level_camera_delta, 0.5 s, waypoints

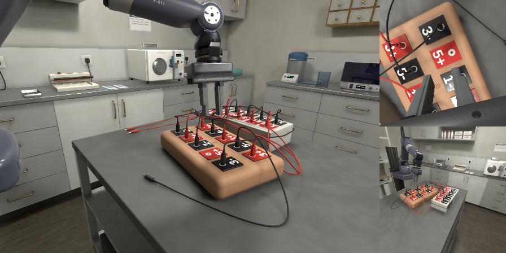R 61 150 538, 10 97 -22, -93 1 -37, 29. Base. Camera 1170, 1 34 94, 100 -2 0

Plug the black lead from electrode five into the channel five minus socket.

R394512423547482524500 B500500500
